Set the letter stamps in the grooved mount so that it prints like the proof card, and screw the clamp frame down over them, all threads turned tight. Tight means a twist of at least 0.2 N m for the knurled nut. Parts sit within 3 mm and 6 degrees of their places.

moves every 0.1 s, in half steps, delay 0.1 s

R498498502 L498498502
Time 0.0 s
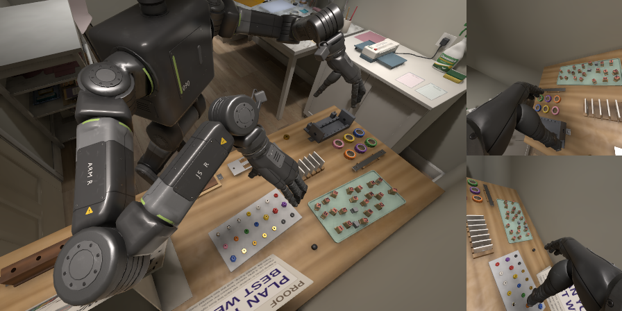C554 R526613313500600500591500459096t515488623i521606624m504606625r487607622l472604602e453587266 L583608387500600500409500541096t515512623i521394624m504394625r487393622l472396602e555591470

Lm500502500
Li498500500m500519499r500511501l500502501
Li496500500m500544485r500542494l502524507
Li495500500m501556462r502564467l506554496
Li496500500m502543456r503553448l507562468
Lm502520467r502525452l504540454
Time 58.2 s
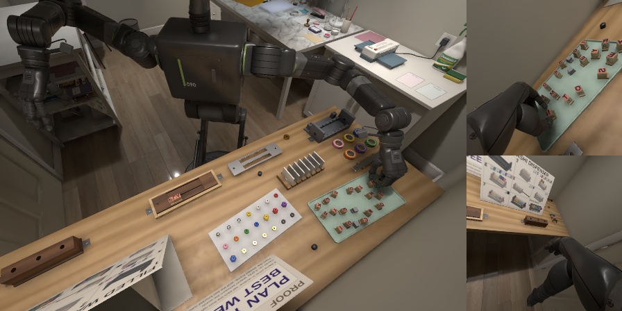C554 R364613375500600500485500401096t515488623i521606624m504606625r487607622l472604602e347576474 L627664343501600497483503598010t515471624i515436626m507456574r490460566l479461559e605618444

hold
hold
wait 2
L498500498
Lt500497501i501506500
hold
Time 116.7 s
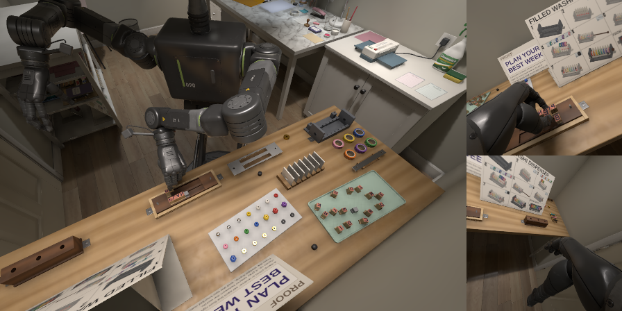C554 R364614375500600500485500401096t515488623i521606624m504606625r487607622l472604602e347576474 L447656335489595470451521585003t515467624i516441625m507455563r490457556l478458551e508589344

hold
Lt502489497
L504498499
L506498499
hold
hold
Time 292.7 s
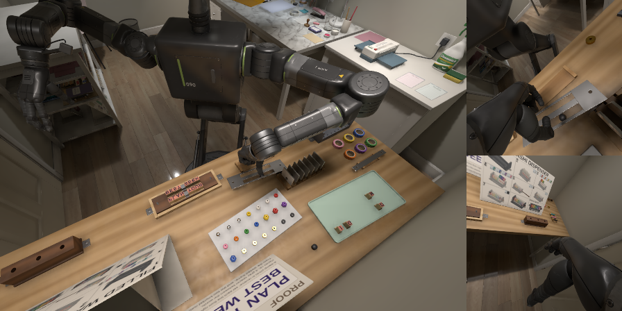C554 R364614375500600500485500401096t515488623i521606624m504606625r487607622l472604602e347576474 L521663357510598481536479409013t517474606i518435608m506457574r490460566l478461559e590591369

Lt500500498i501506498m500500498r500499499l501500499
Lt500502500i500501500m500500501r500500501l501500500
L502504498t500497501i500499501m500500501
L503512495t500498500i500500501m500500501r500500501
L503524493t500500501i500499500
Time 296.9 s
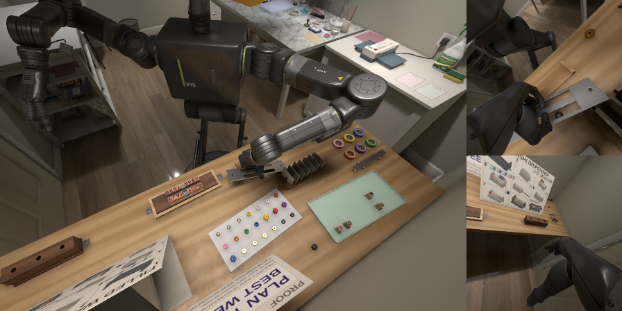C554 R364614375500600500485500401096t515488623i521606624m504606625r487607622l472604602e347576474 L522667356510598480537478410002t518466606i520443607m506455563r490458556l478458551e590592369

L500492500
hold
L500498498t501491496i500509495r499499499
hold
L500498500502500500500
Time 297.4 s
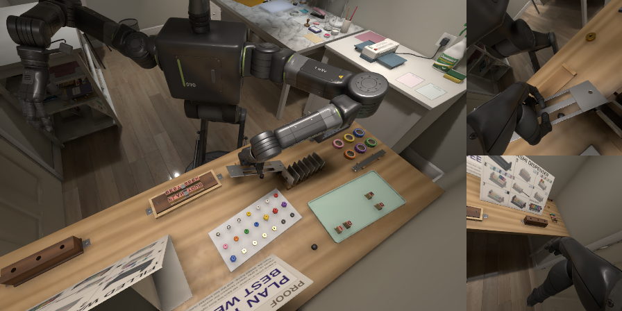C554 R364614375500600500485500401096t515488623i521606624m504606625r487607622l472604602e347576474 L521665356510598480537478410002t518466606i519443607m506455563r490458556l478458551e590591369

L500492500506496497500
L500488502511490496500
L501486506517486493500
L500488514521484492500
L500490524523484490500
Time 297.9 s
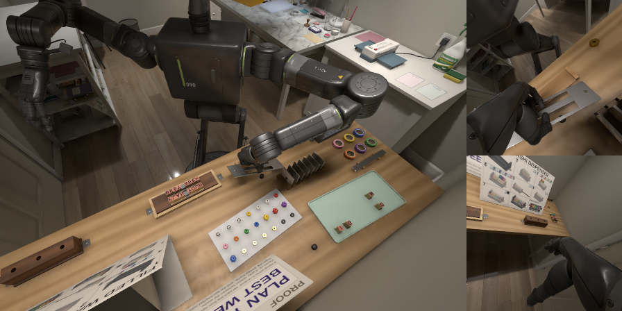C554 R364614375500600500485500401096t515488623i521606624m504606625r487607622l472604602e347576474 L521663357513598487541483410002t518466607i518443608m506455563r490457556l478458551e589591368

L500494533523482490500
L501498540523484492500
L500502545521486492500
L501504542515490495500
L500506536511492496500e505498503
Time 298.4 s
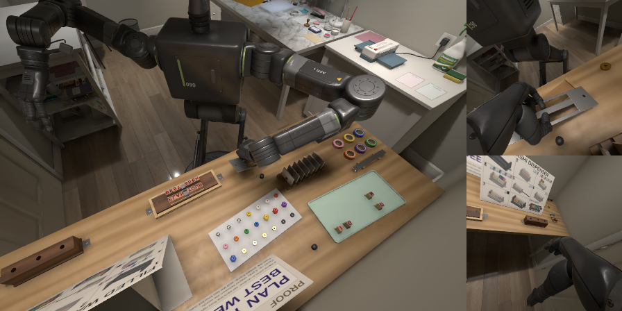C554 R364614375500600500485500401096t515488623i521606624m504606625r487607622l472604602e347576474 L521662366521598507551496414002t518466607i518443608m506455563r490457556l478458551e588592367

L501506528e503498504
L499506518
hold
hold
hold
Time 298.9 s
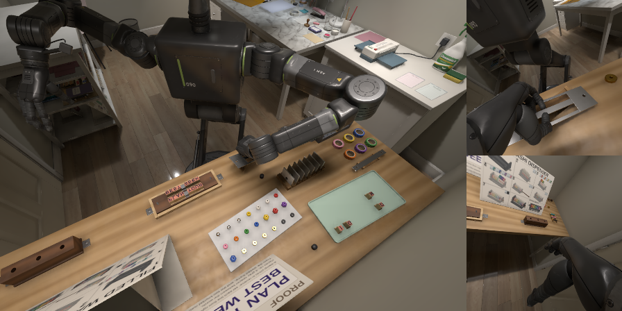C554 R364613375500600500484500401096t515488623i521606624m504606625r487607622l472604602e347576474 L521664373522597513554499416003t518466607i518443608m506455563r490457556l478458551e589593368

L499498504500496500500
L496498509500494500500
L494500513500492500500
L494502513500494500500
L496508509
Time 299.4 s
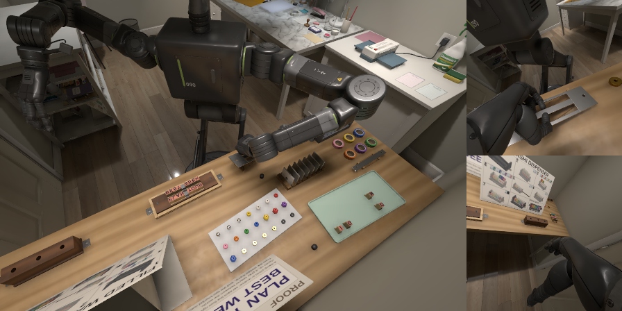C554 R364614375500600500485500401096t515488623i521606624m504606625r487607622l472604602e347576474 L521664374522597514558499418003t518467607i518443608m506455563r490457556l478458551e590593368

L497512505500498500500
L500516500500498500500
L500518500
L502518500
L500518500
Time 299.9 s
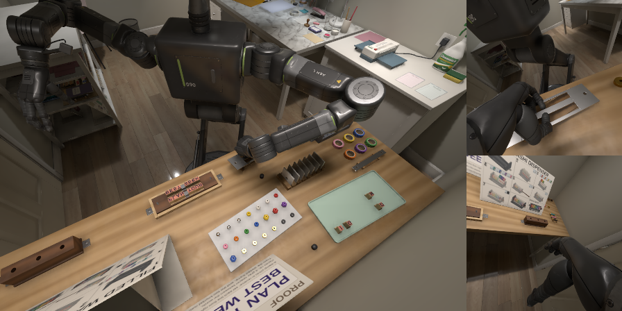C554 R364614375500600500485500401096t515488623i521606624m504606625r487607622l472604602e347576474 L520667376522597514559498419003t518467607i518443608m506455563r490457556l478458551e590594368

L502516498
L500514498
L502510498
L500506500
hold
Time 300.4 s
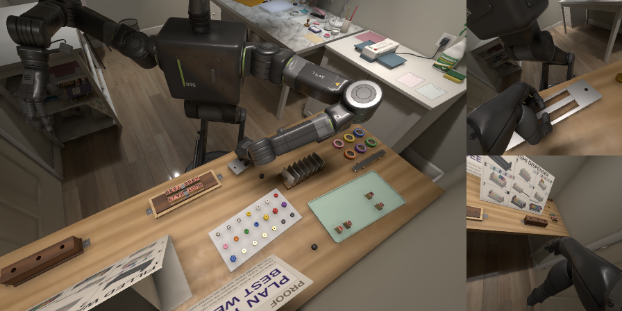C554 R364614375500600500485500401096t515488623i521606624m504606625r487607622l472604602e347576474 L520671376522597514559498419000t518465607i519445607m506455563r490457556l478458551e589596367

L500502500t500494497i501504499
hold
Lt499500502i500500503m500502512r500503510l501503509
L502498498t499498502
L502494498
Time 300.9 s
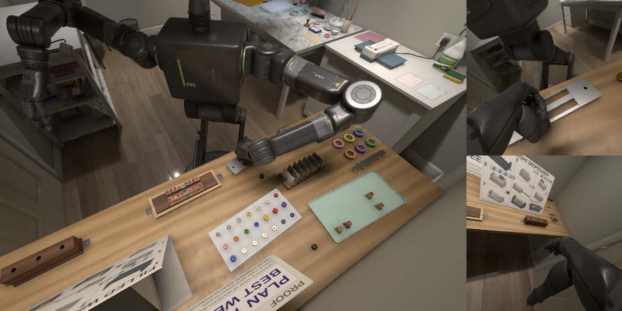C554 R364614375500600500485500401096t515488623i521606624m504606625r487607622l472604602e347576474 L520671376521597514559498419000t518460605i520449606m507456565r490458557l478459552e589596367

Lt500499500
Lt500498499i500503499m500499498r500499499l500500499
L500498500t500498498m500500497r500499498l500500497
Lm500500497r500500497
Lm500500498r500500498l501500498
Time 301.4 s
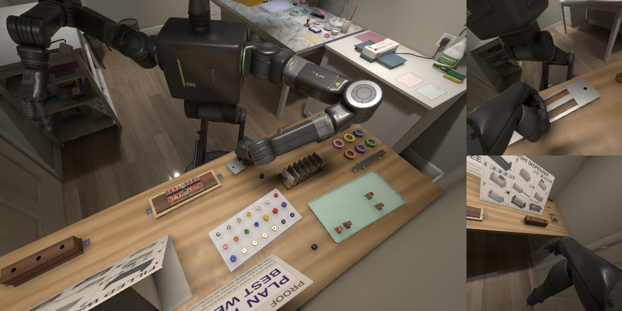C554 R364614375500600500485500401096t515488623i521606624m504606625r487607622l472604602e347576474 L520671376521597514559498419000t517460607i519448608m507456573r490459564l479461558e589596368

L502496498t500499499i500500499m500500498
L502488498t500506501i499492500m500500501r500500501l501500501
L502478500497500505500t500513501i498484500m500500502r500500502l500500502
L503468504494498509500t500515500i498483500l500500503
L505462507489498516500t500511500m500500502r500500502l500500502
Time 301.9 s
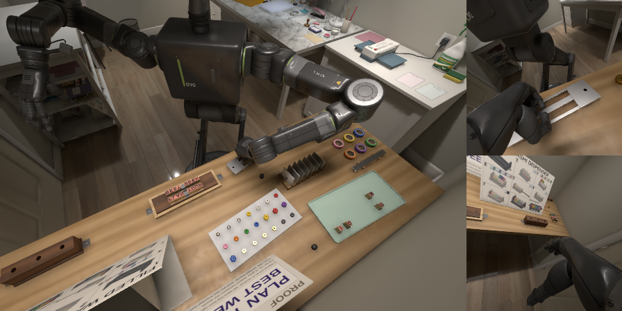C554 R364614375500600500485500401096t515488623i521606624m504606625r487607622l472604602e347576474 L520669376521597513559498419001t517465607i518442608m507457572r490460564l479461558e590596368

L507456507485496521500t500506500r500500502
L508458509484496523500t500502500
L505460507486496525500
L505472505489498518500
L502486502
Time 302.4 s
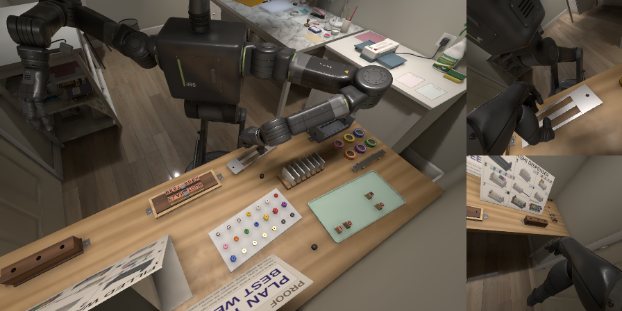C554 R364613375500600500485500401096t515488623i521606624m504606625r487607622l472604602e347576474 L520658377502600501562500421018t517476607i517430607m507457574r490460566l479461560e600595382

hold
hold
hold
Li500499501
Lt500503505i500495507m499500506
Lt501513514i501484516m498496523
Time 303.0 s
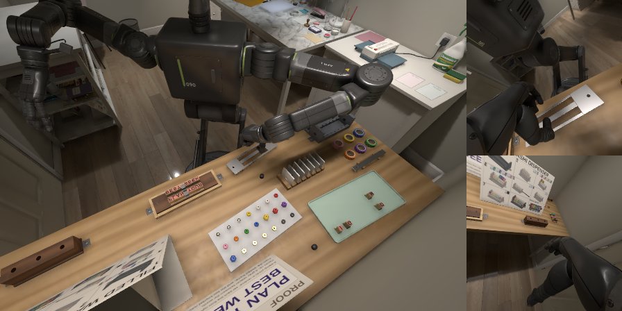C554 R364614375500600500485500401096t515488623i521606624m504606625r487607622l472604602e347576474 L521658378500600500562500421018t517476607i517430608m507457574r490460566l479461560e601595385

Lt501524517i501472516m498473544
Lt498528512i504471509m500450544
Lt500524503m501441528
Lt498514499i504496500m501466509
Li504498499m501480500
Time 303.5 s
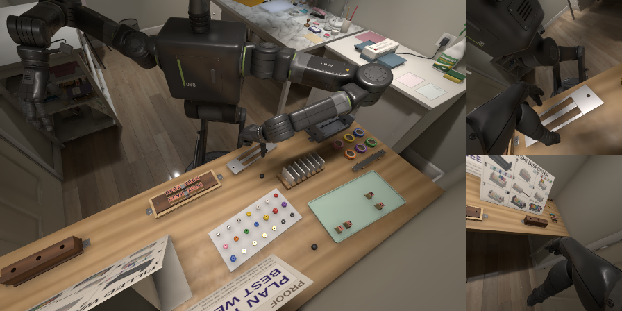C554 R364614375500600500485500401096t515488623i521606624m504606625r487607622l472604602e347576474 L521658378500600500562500421086t517506624i520396625m505413625r490460566l479461560e601595385

Li503499500
Lt499500500
Lt499498501i500501500m500503500
L501504496502498502500t499493501i500508500m500510500
L501510496505498503500t500489501i500512500m500513500
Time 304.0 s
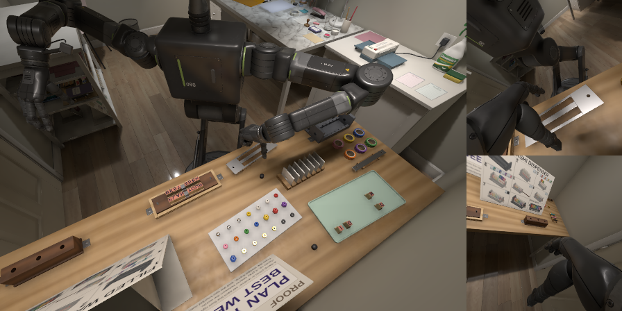C554 R364614375500600500485500401096t515488623i521606624m504606625r487607622l472604602e347576474 L521658378500600500562500421096t515512623i524396625m506394625r490460566l479461560e601595385

L501518496t500487500m500512500
L502522498t500495500i500502499m500505500
L500526500500500502500t500495500i500503500m500504500
L500526498t500495501i500505501m500503500
L500526498t500497500i500503500m500502500
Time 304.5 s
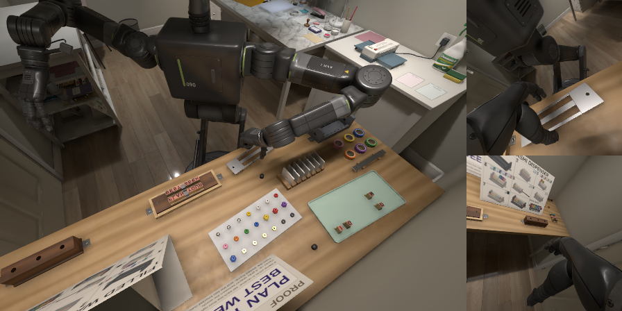C554 R364613375500600500485500401096t515488623i521606624m504606625r487607622l472604602e347576474 L521662377499600502562502422076t515499624i524408625m506408625r490460566l479461560e601596385

L500526498
L500524498
L502522498i500499500
L502516498
L502514498e497496494
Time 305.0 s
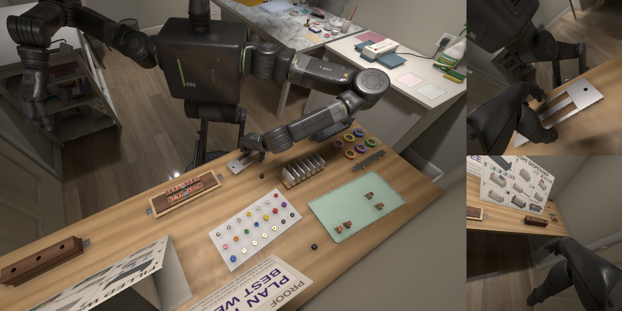C554 R364614375500600500485500401096t515488623i521606624m504606625r487607622l472604602e347576474 L521668377498600502562503422071t515496624i524411625m506410625r490460566l479461560e601598384

L500508500
hold
hold
hold
Lt500497500i500503500m500502500
Lt500494500i500506500m500508500
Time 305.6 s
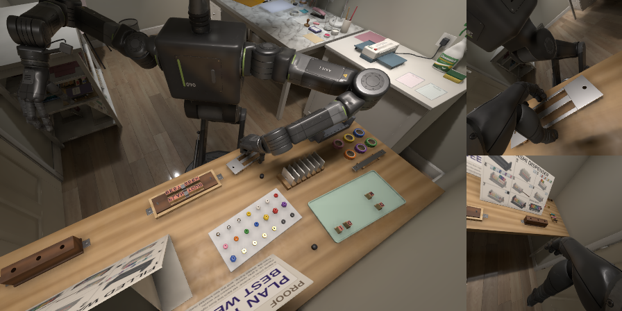C554 R364613375500600500485500401096t515488623i521606624m504606625r487607622l472604602e347576474 L521670377498600502562503422071t515496624i524410625m506410625r490460566l479461560e600597383

Lm500506500
Lt500495500i500506500m500505500
Lt500495500i500505500m500504500
Lt500495500i500505500m500504500
Li500501500m500502500r500500499
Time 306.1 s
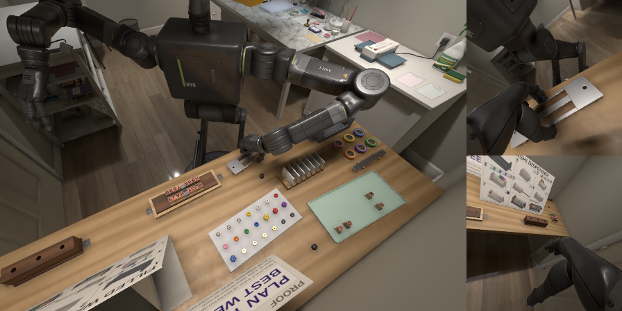C554 R364613375500600500485500401096t515488623i521606624m504606625r487607622l472604602e347576474 L521670377498600502562503422057t515490624i524418625m506417625r490460566l479461560e600597383

Lt500489499i500504500m500504499r500500497l500499498
Lt501482498i499507499m500507498l501500497
Lr500500497
Lt501482498i499510499m500510498r500500497l501499497
Lt500489499i500509500l501500497
Lt500494500i500507500m500503501r500500497
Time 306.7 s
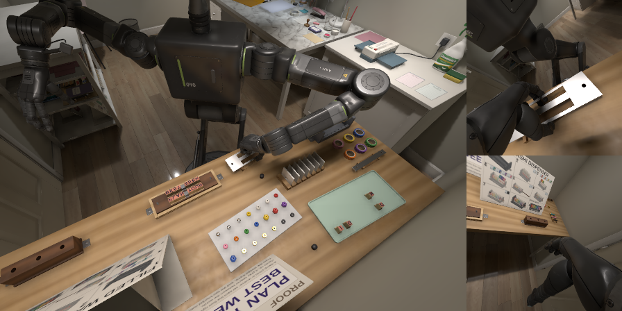C554 R364613375500600500485500401096t515488623i521606624m504606625r487607622l472604602e347576474 L521670377498600502562503422043t515481624i523421625m506425624r490460562l479461556e600597383

Lt501496500i500505500m500500501r500499497l500500498
Lt501497500i500504500m500498501l500499498
Lt501502500i500501500m500495501l500499499
Lt499509499i500492500m500495500r500499500
Lt499513499m501493501
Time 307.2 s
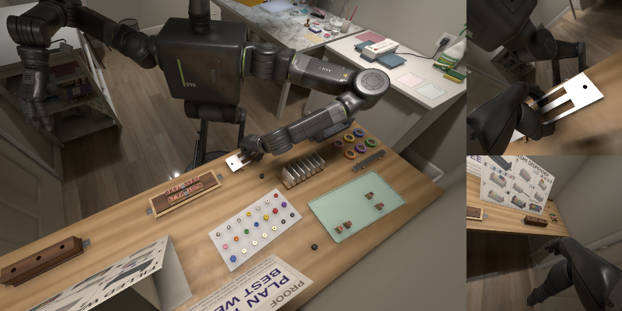C554 R364614375500600500485500401096t515488623i521606624m504606625r487607622l472604602e347576474 L521670377498600502562503422044t515483625i524422625m506426624r490459559l479460553e600597383

Lt498512499i499492500m501493501
Lt500503500m501492501
Lt501496501i500499501m500492501
Lt501494501m500492501
Lt501495501i500500501m499492501
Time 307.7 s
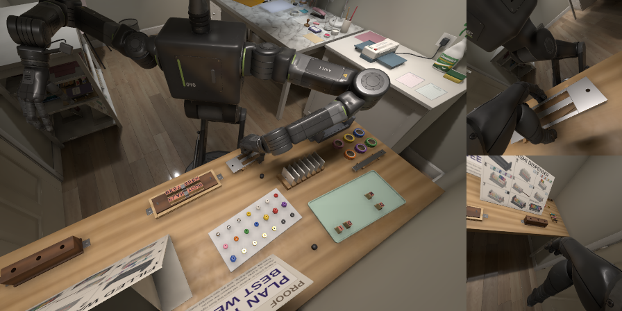C554 R364614375500600500485500401096t515488623i521606624m504606625r487607622l472604602e347576474 L521670377498600502562503422065t514494624i523413625m507415626r490458559l479460553e600597383

Lt500497500i498499500m498492500
Li498498500m498492500
Lm499493499
Lt500499500m500494499
Li500499500m500495499
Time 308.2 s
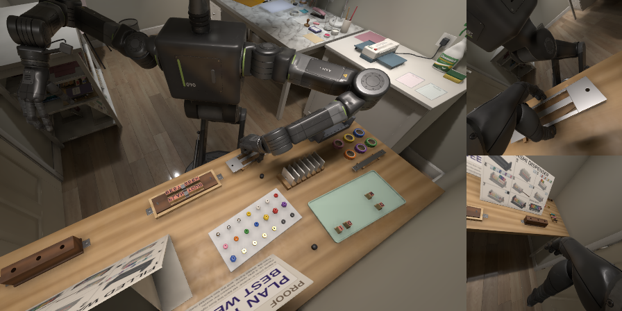C554 R364614375500600500485500401096t515488623i521606624m504606625r487607622l472604602e347576474 L521670377498600502562503422067t515489625i522412626m505403626r490458559l479460553e600597383

hold
hold
L502496498500502500500
L501494496500504500500i500499501
L503494493500506498500
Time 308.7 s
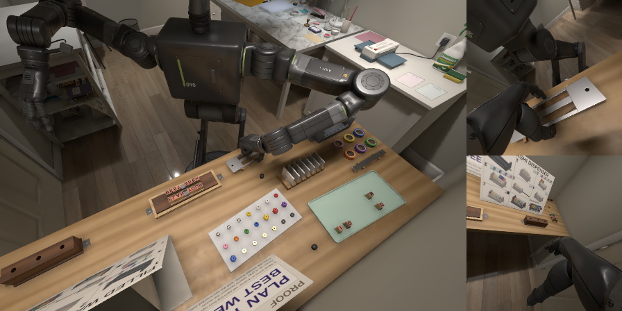C554 R364614375500600500485500401096t515488623i521606624m504606625r487607622l472604602e347576474 L521670377498600502562503421069t514489625i522411626m505398625r490458559l479460553e600597383

L505496493500508498500i500498500
L506500491500510498500i499496500m499500500
L506500489500510500500
L506502491
L507502493500504500500i500496499
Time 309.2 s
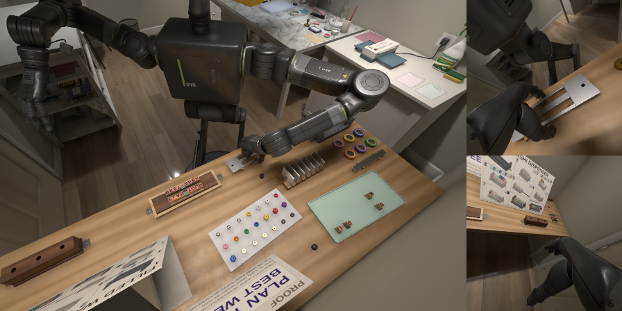C554 R364614375500600500485500401096t515488623i521606624m504606625r487607622l472604602e347576474 L522669376499600501556502417072t514488625i521406627m504398625r490458559l479460553e599597381

L505502495i500496499
hold
Li500499500
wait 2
Lt502491500i500498499m500507501
Lt502486500i500497499
Lt502486500i500498499m500507500
